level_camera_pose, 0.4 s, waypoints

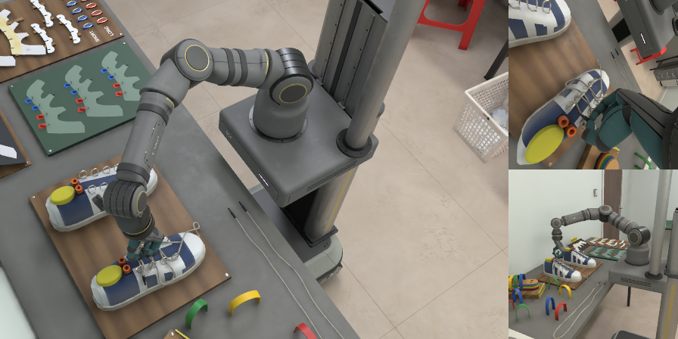R -135 1159 523, -29 85 -44, 72 50 48, 0, tips 15 30 90, 16 43 92, 6 38 53. Base. Camera 2103, 8 83 55, 100 -9 0
R466790381471585456572550548000t500500500i500500500m500500500 B500500500

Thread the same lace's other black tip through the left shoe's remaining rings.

R466792381470584456571551548000t501508496i502493495
